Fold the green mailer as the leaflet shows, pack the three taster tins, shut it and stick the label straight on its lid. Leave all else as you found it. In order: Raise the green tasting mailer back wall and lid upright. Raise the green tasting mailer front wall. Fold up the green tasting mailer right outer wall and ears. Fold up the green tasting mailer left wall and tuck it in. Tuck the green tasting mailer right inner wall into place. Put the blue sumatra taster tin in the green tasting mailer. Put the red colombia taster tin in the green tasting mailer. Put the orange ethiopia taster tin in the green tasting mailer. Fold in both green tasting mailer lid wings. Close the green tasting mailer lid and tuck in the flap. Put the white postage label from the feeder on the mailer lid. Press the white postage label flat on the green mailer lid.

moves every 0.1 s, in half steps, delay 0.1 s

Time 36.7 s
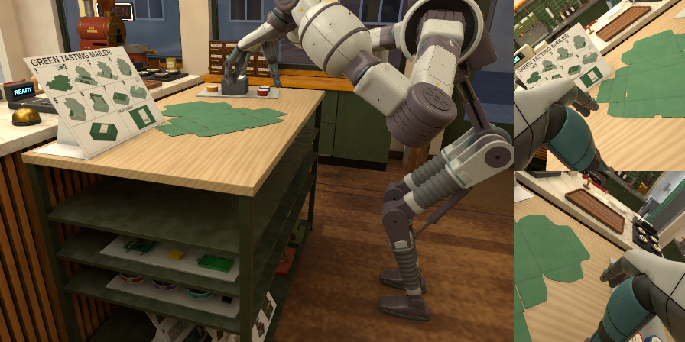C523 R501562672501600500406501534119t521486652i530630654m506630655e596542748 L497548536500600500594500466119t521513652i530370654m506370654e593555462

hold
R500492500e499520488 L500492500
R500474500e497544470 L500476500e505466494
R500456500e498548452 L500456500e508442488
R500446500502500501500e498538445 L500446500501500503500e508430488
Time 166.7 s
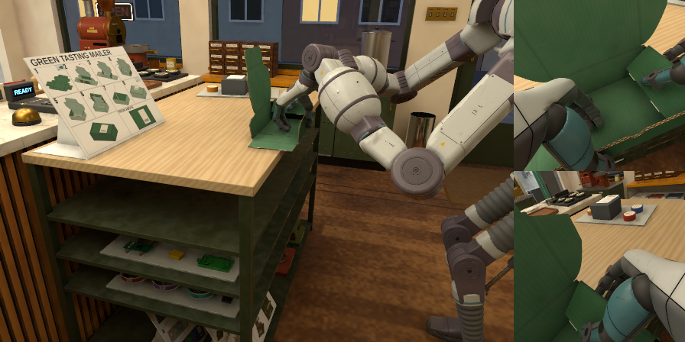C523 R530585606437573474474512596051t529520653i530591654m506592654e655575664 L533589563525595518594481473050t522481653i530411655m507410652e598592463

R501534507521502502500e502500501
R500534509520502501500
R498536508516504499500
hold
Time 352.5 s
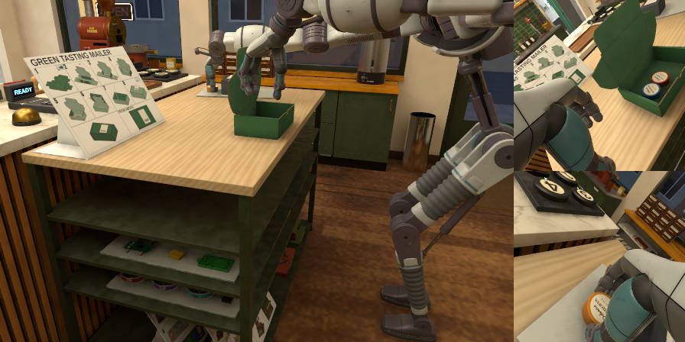C523 R442589731500600500477500597050t522522653i530593655m506593654e563525684 L504549507500600500574500432064t521485653i530400654m505400654e610491416

R499420502e506466528
R503400499e508458533
R513390488500498500500e519468547
R523402471498494499500e532486556
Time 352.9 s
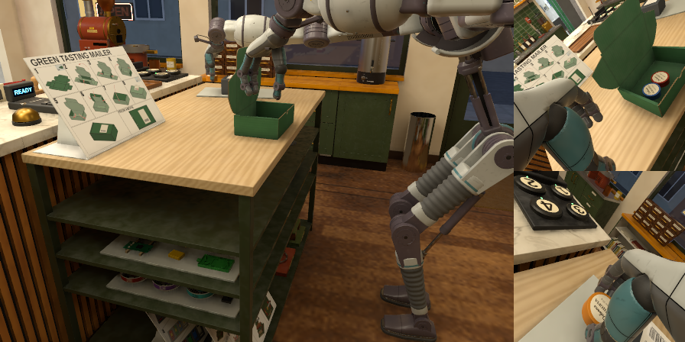C523 R442573731500600500476499597050t522522653i530593655m506593654e564520689 L504549507500600500574500432064t521485653i530400654m505400654e610491416

R538434456498486499500
R552468441498478499500
R563492429498474499500
R568496422498472499500
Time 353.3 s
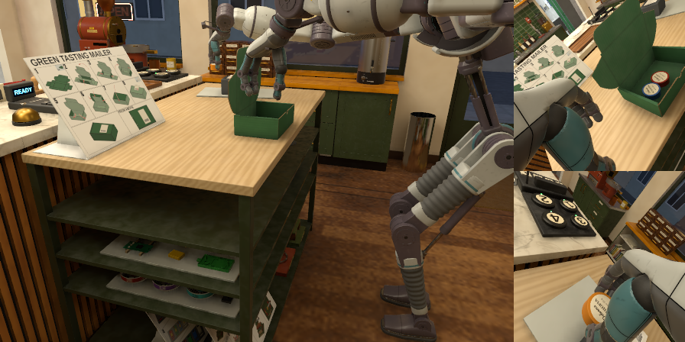C523 R451561721499600501466499594050t522522653i530593655m506593654e573522703 L504549507500600500574500432064t521485653i530400654m505400654e610491416

R572500415497472496500e561532557
R574502412497472496500e555526550
R575502410497470496500e552522544
R574502412496470498500e549524536
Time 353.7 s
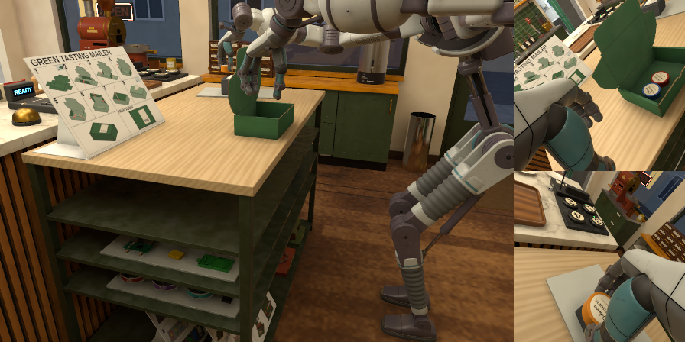C523 R465561704499600501448498585050t522522653i530593655m506593654e586529716 L504549507500600500574500432064t521485653i530400654m505400654e610491416

R574502412497470496500e543520531
R573502414497472496500e537518525
R571502413497472496500e534516522
R572500411496470498500e531514518
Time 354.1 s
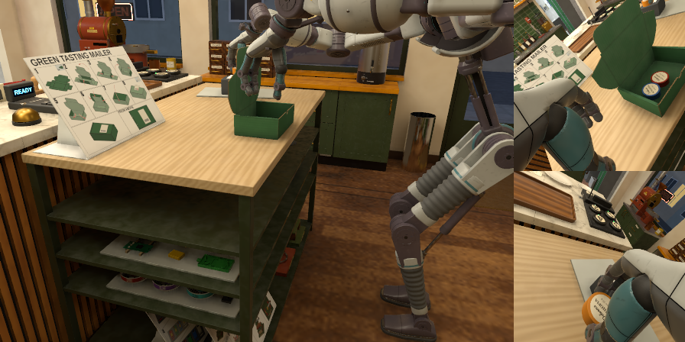C523 R480561687499600501432499573050t522522653i530593655m506593654e595534723 L504549507500600500574500432064t521485653i530400654m505400654e610491416

R575500410499470497500e528514516
R575504410499470497500e523514512
R574500412499470497500e520512510
R574500412496470498500e518508509
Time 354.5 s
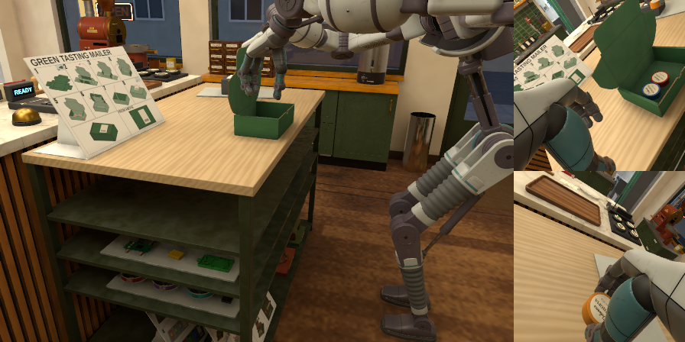C523 R495561669499600501418499557050t522522653i530593655m506593654e601536726 L504549507500600500574500432064t521485653i530400654m505400654e610491416

R575502410497472496500
R572500411499472497500
R572502411499472497500
R572504411498470499500e502510496
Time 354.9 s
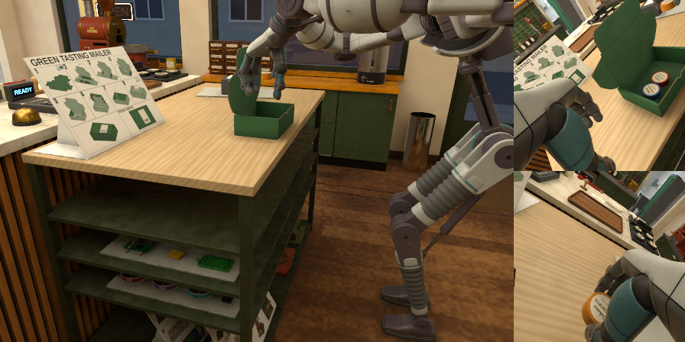C523 R510560651499600501408499540050t522522653i530593655m506593654e604538727 L504549507500600500574500432064t521485653i530400654m505400654e610491416

R573502409498470499500e496508494
R573500409499470497500e489510490
R566502405499470497500e480514478
R549504399499468497500e466514469
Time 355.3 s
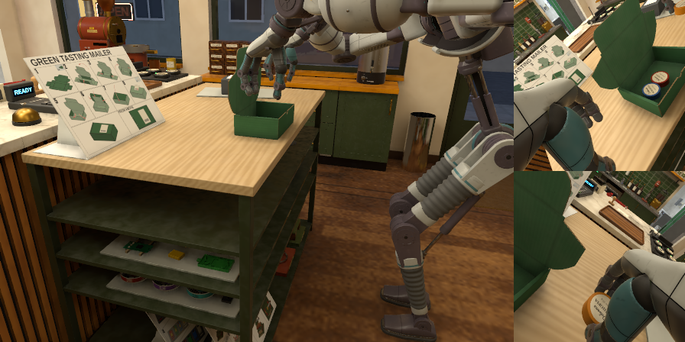C523 R525561633499600501402499520050t522522653i530593655m506593654e603540726 L504549507500600500574500432064t521485653i530400654m505400654e610491416

R520506394499468497500e451512455
R491508390499468497500e438514442
R467510392498470499500e436510436
R457516395498470499500e439510435
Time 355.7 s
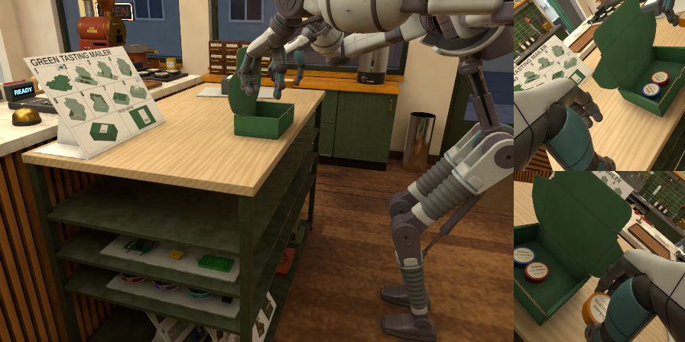C523 R528562612500600501400500498050t522522653i530593655m506593654e594543717 L504549507500600500574500432064t521485653i530400654m505400654e610491416

R448522402498476499500e444510434
R442532410497484501500
R450528435
R472518466
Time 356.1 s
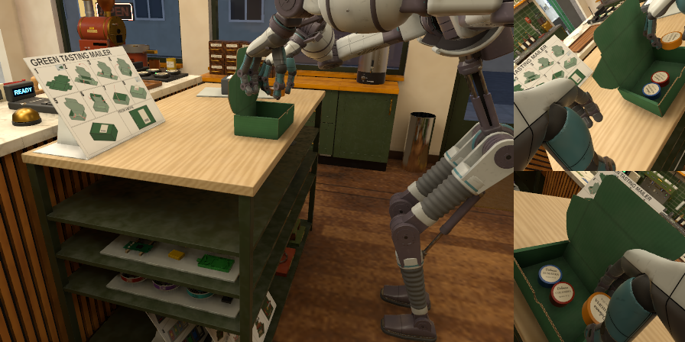C523 R517567593501600500401501484050t522522653i530593655m506593654e582545703 L504549507500600500574500432064t521485653i530400654m505400654e610491416

R490504493499500502500
hold
hold
hold
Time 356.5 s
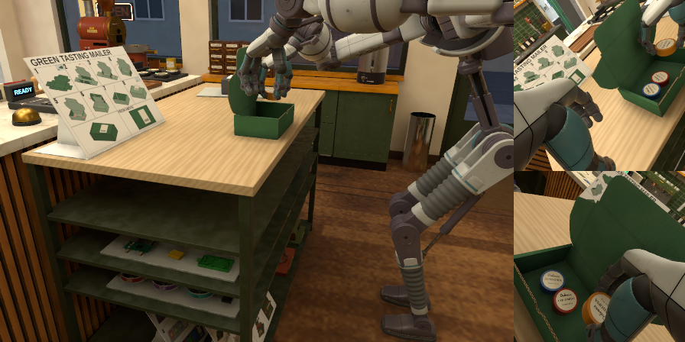C523 R515568590500600500401500483050t522522653i530593655m506593654e579546699 L504549507500600500574500432064t521485653i530400654m505400654e610491416

hold
R500544500
R499586502e526540506
R501604503e530546506
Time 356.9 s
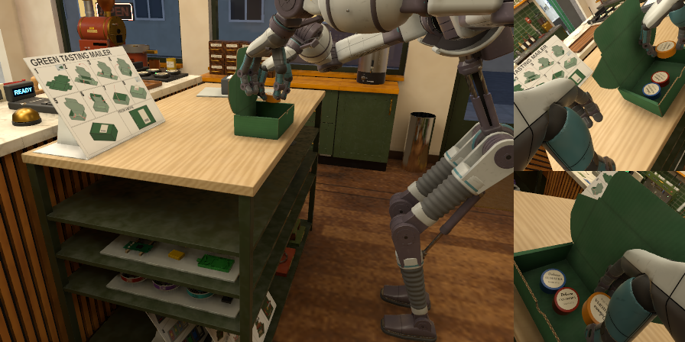C523 R515573590500600500401500483050t522522653i530593655m506593654e580548699 L504549507500600500574500432064t521485653i530400654m505400654e610491416

R499582502e525536504
R501558498
R501538498t500511499i499493499m500496500
R500516500t500504500i500498500m500499500
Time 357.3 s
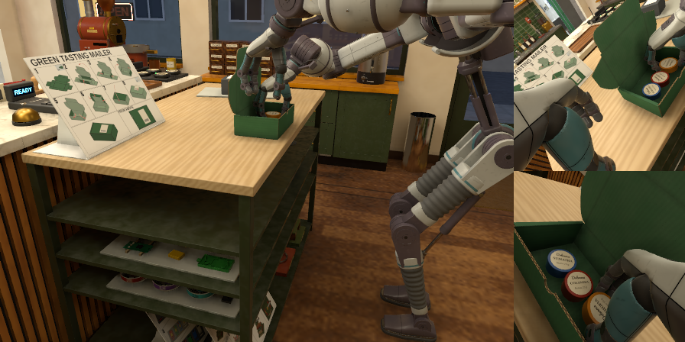C523 R515589591500600500401500483050t522522653i530593655m506593654e585556700 L504549507500600500574500432064t521485653i530400654m505400654e610491416

Rt500499500i500501500m500501500
hold
Rt500499500i500501500m500501500
Ri500501500m500501500
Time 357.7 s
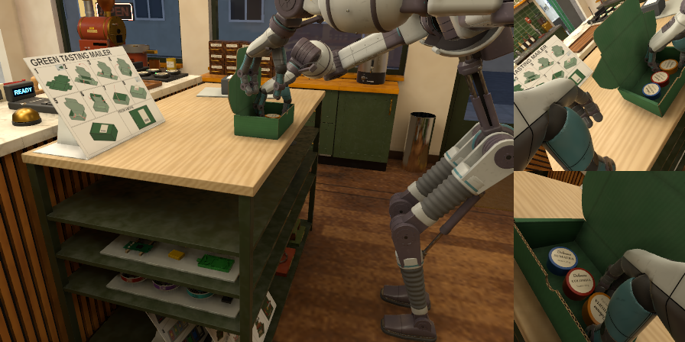C523 R515590591500600500401500483053t522520653i530594655m506594655e586557700 L504549507500600500574500432064t521485653i530400654m505400654e610491416

Rt500497500i500503500m500503500
Rt500496500i500504500m500504500
hold
Rt500499500i500502500
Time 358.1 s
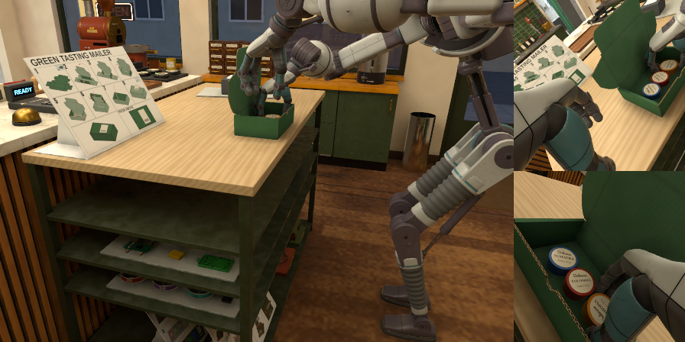C523 R515590591500600500401500483060t521517653i530597655m506598655e586557700 L504549507500600500574500432064t521485653i530400654m505400654e610491416

hold
hold
R500460500i499500500
R502418501e475460501
R505388503e470444503
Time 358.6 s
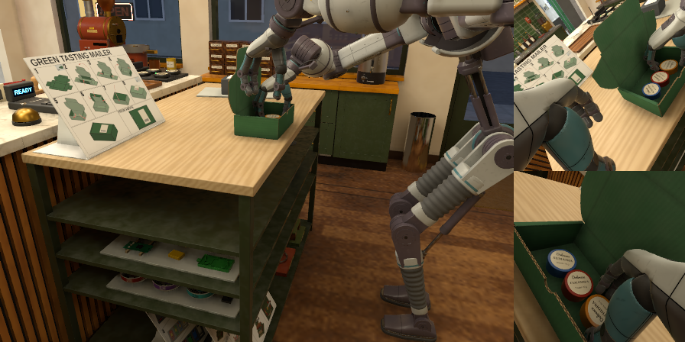C523 R515585591500600500401500483061t521517653i530599655m506599655e586556700 L504549507500600500574500432064t521485653i530400654m505400654e610491416

R513392509e476446508
R530404524500492500500e495452527
R550420543501482498500
R565438557501478498500
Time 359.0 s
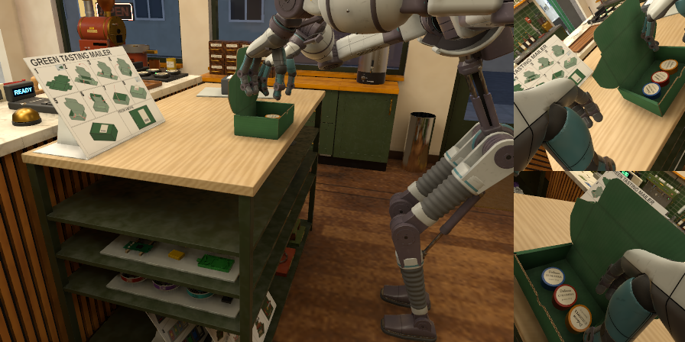C523 R519565594499600500402499480061t521517653i530599655m506599655e582545702 L504549506500600500574500432064t521485653i530400654m505400654e610491416

R571448567500476500500
R568460579501476498500
R558468590501476498500e588468592
R545474597499476497500
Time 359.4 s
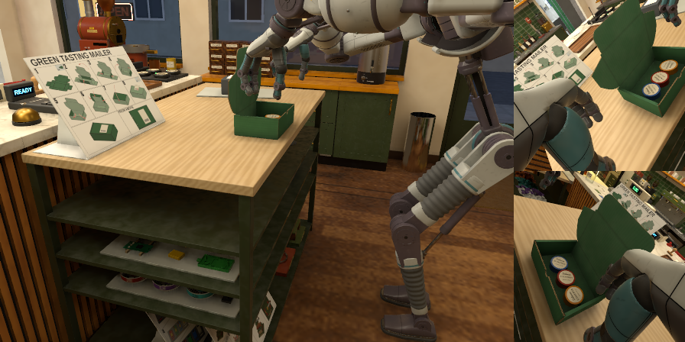C523 R533554608499600500407499464061t521517653i530599655m506599655e593540718 L504549507500600500574500432064t521485653i530400654m505400654e610491416

R537478604499476497500
R534480607499476497500
R533480608501476498500
R532480606501476498500
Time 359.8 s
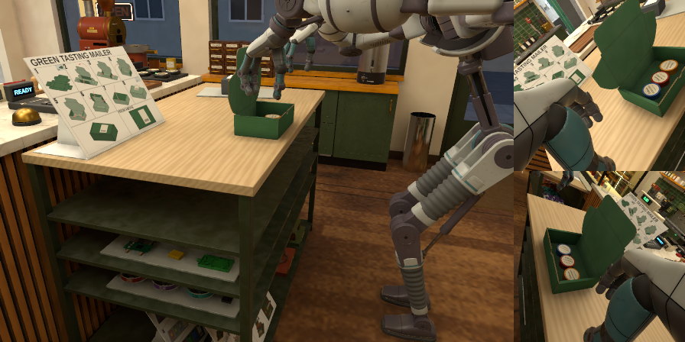C523 R541550628499600500414499449061t521517653i529599655m506599655e614534735 L504549507500600500574500432064t521485653i530400654m505400654e610491416

R532480606501478498500
R532480606499478497500e613458548
R530482600499478497500e604458539
R518490567
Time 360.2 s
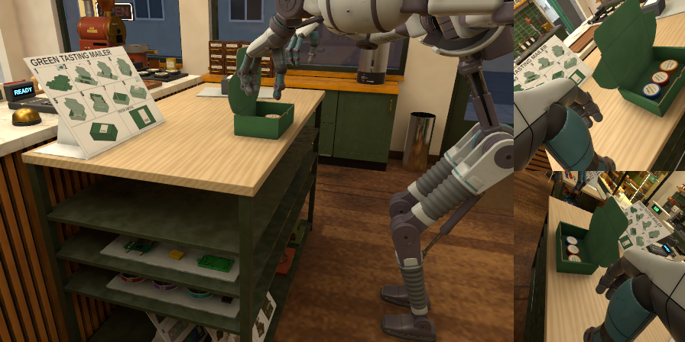C523 R547545649500600500424500435061t521517653i529599655m506599655e636526746 L504549507500600500574500432064t521485653i530400654m505400654e610491416

R506498528500494500500
hold
R498502499501500498500
hold
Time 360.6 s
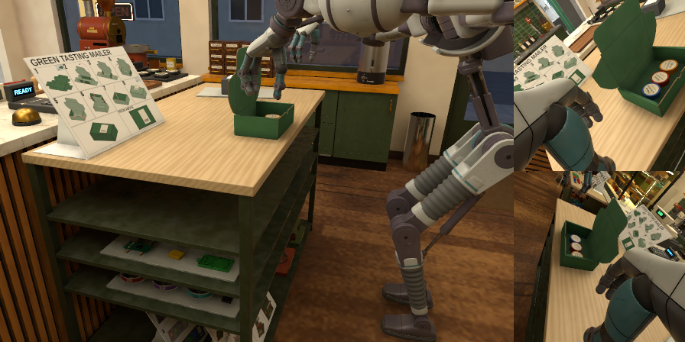C523 R549544655499600500427499432061t521517653i529599655m506599655e645523749 L504549507500600500574500432064t521485653i530400654m505400654e610491416

hold
B499501500
B495505500
B490511500
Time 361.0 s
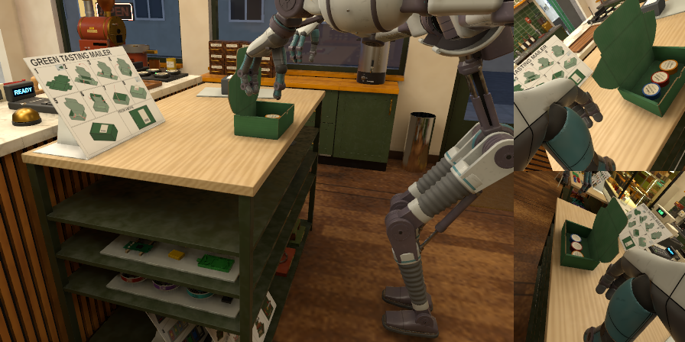C523 R549545655500600500427500432061t521517653i529599655m506599655e645523749 L504549507500600500574500432064t521485653i530400654m505400654e610491416

R500498496 B484518499
B479523499
B475528499
B472532500
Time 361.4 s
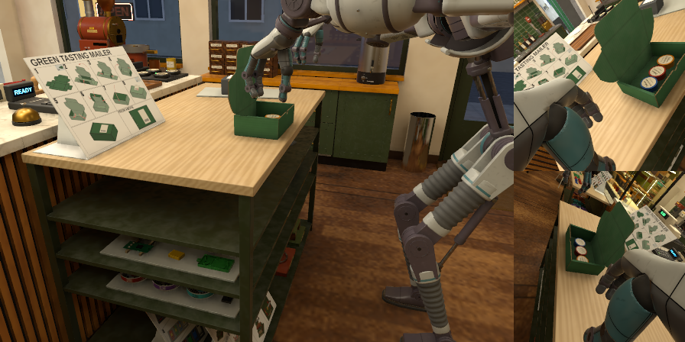C523 R553545646500600500426500432061t521517653i529599655m506599655e649523741 L509549498500600499574499432064t521485653i530400654m505400654e613491409

B469535499
B466537499
B465538499
B465538499
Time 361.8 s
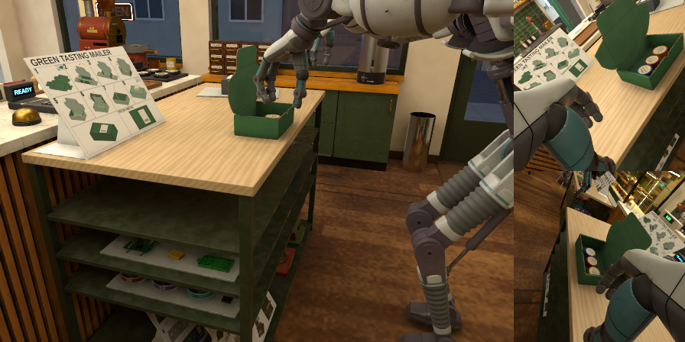C523 R562545629500600500426500432061t521517653i529599655m506599655e657523725 L517549481500600500573499432064t521485653i530400654m505400654e621491392

B467537499
B469536499
B471533500
B474529499
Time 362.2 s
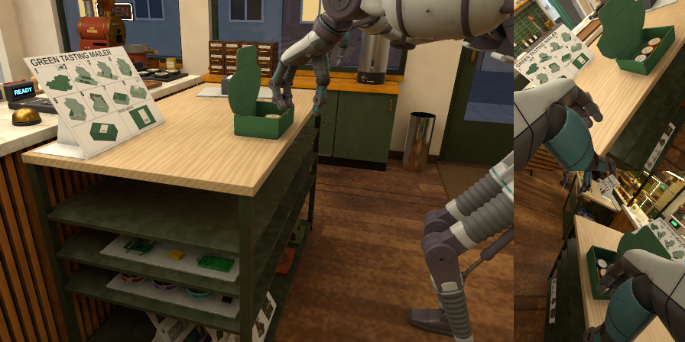C523 R571544611500600500426500433061t521517653i529599655m506599655e666523706 L525549463500600500573500432064t521485653i530400654m505400654e629491374

B478524499
R501500503 B483518499
B488512500
B494507500
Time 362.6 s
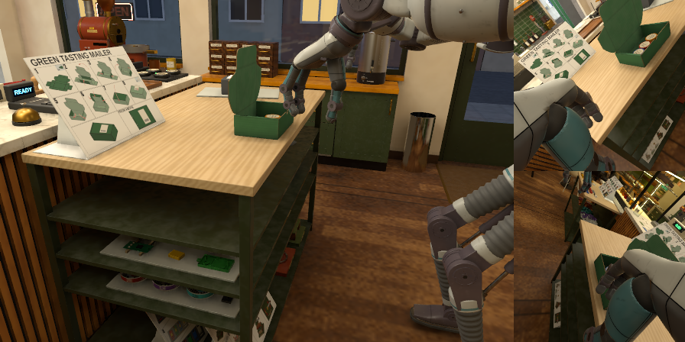C523 R577544599500600500426500433061t521517653i529599655m506599655e673523694 L531549451500600500573500432064t521485653i530400654m505400654e635491361

hold
hold
hold
hold
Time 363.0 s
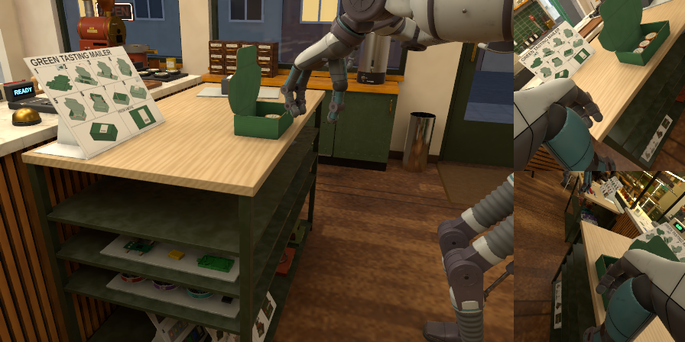C523 R577545599500600500426500433061t521517653i529599655m506599655e674523692 L531549451500600500573500432064t521485653i530400654m505400654e636491359

hold
hold
hold
hold
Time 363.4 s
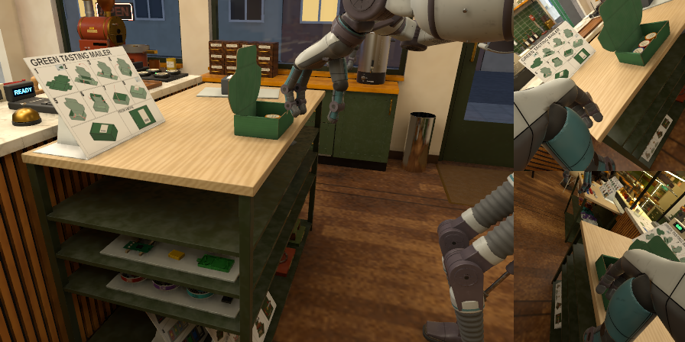C523 R577544598500600500426500433061t521517653i529599655m506599655e674523692 L531549451500600500573500432064t521485653i530400654m505400654e636491359

R495500502500498500500 L497500505500502500500
R468494506504486502500t500498500i500502500m500502500 L488494532499514502500
R438488511506472505500 L477488560497530505500
R419486513508464506500 L465488579496538507500
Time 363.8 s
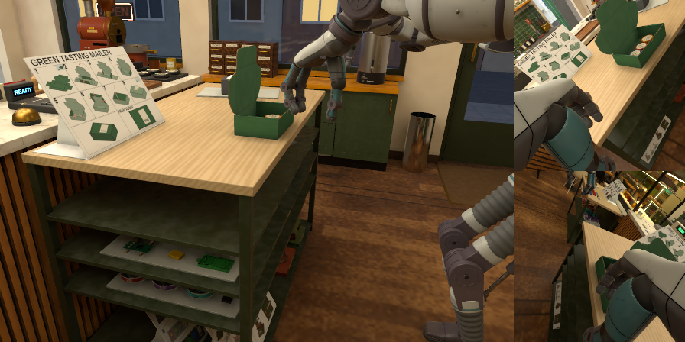C523 R573543599499600501430500428063t521516653i530599655m506600655e671523691 L530548455499600499569500427064t521485653i530400654m505400654e633492360

R416488516506464505500 L463490582495538506500
R420486516508464506500 L468488580496538504500
R423484515508466506500 L471484579497538505500
R424482513510466507500 L470484577497538505500
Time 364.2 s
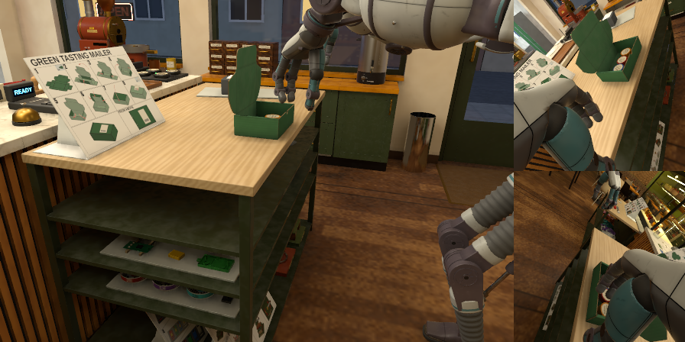C523 R556541603494600505451501413065t521515653i530600655m506601655e656526686 L523546471495600497546500411064t521485653i530400654m505400654e615503366

R421486514508464506500e424490468 L470486577496536507500
R419486515508464506500 L468488578496536507500e417532557
R420486516508466506500 L468486580496538507500
R423484515510466507500 L468484580497538505500
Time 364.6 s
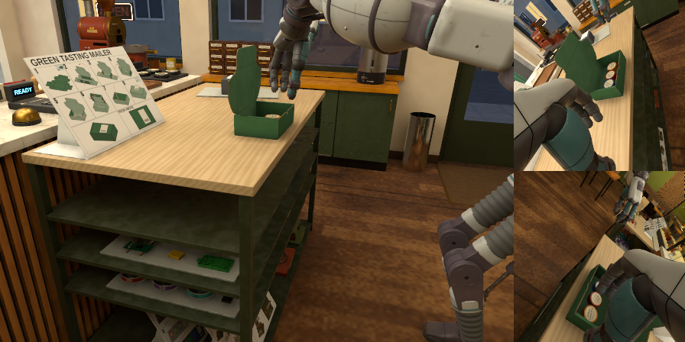C523 R540538606488599508475504403065t521515653i530600655m506601655e641525679 L516543486489599497522499402064t521485653i530400654m505400654e598512377

R425486516510464507500 L469486579497538505500
R422484517510464507500 L468486576496538507500
R420486516508464506500 L470486577496536507500
R420490511510466507500 L470486577496536507500
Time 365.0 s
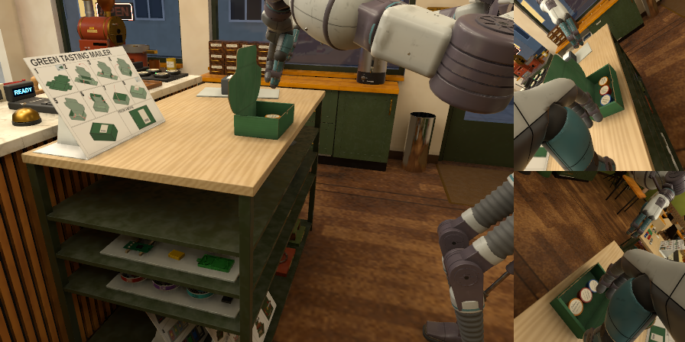C523 R524535609482598509500509400065t521515653i530600655m506601655e626522670 L509540502484599498494497400064t521485653i530400654m505400654e581517392

R422498508510466507500 L469486579496538507500
R424506504510466507500 L469486579496538507500e434496590
R428516500508468506500 L469488579495538506500
R453512499506478505500e464480464 L468486576495536506500
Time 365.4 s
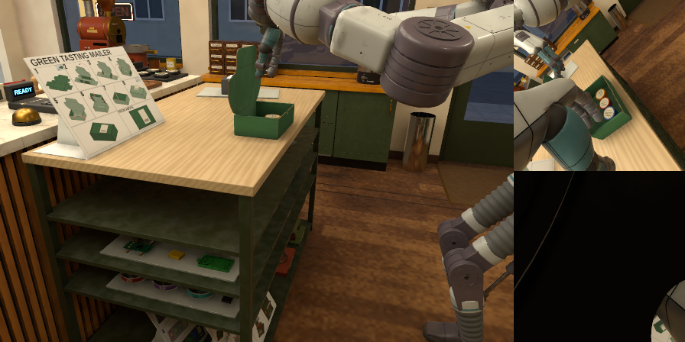C523 R508535610475597508524514404065t521515653i530600655m506601655e611517659 L503537518480598500469494405064t521485653i530400654m505400654e567519410

R480506499 L468486576496536507500
L470484577496536507500
R504500502502502501500 L472486578496538507500
L464490576496538507500
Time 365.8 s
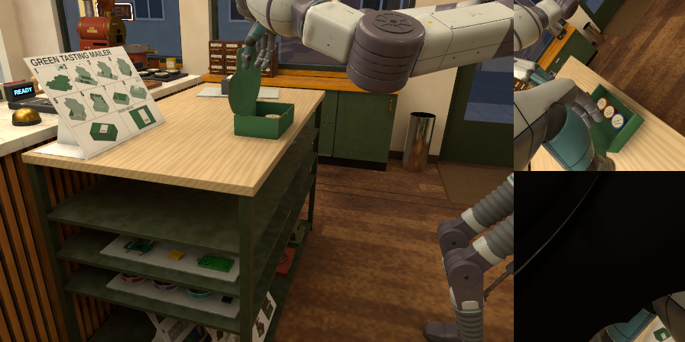C523 R503536610473596508530516406065t521515653i530600655m506601655e606514654 L497534534477597503445490417064t521485653i530400654m505400654e557517429

L458498570496536507500
L449508562496536507500
L448514550496534507500
L464512531497522505500
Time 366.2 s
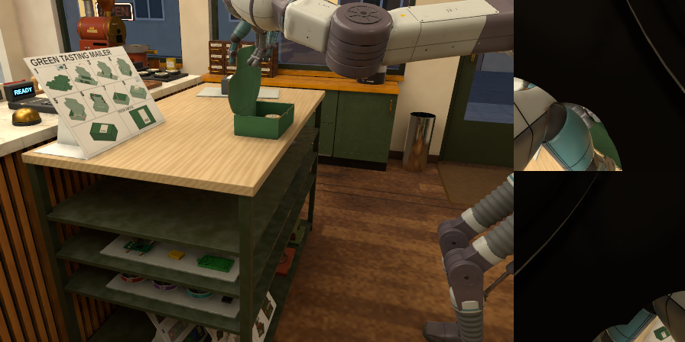C523 R503536610473596508530517406065t521515653i530600655m506601655e606514654 L487534548474596508426486435064t521485653i530400654m505400654e549514450

hold
hold
hold
R501500498
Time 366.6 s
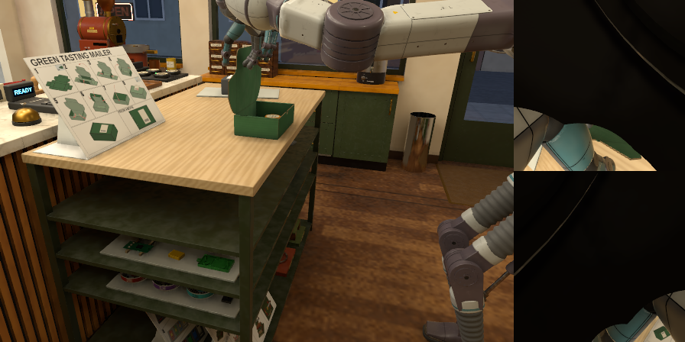C523 R503536610473596508529517406065t521515653i530600655m506601655e606514654 L484535550473596509422484440064t521485653i530400654m505400654e548512459

hold
L499500502
R499502502 L498500504
R499500502
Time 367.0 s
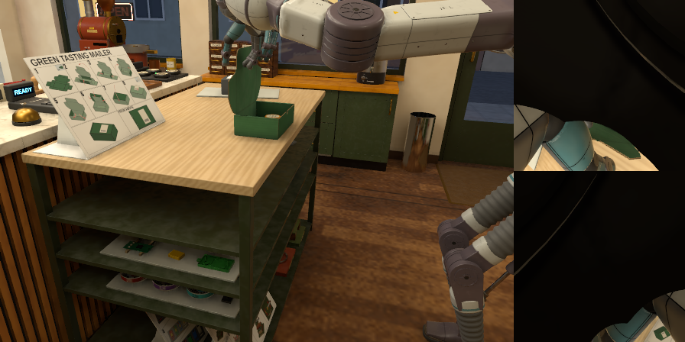C523 R503536610473596508529517406065t521515653i530600655m506601655e607514654 L484535550473596509422484440064t521485653i530400654m505400654e548512458

hold
hold
hold
R496534498499500497500 L497532505499500497500e500506504
R494568499498500495500t500501500i500499500m500499500 L495566509496500494500t500499500i500501500m500501500e501520512
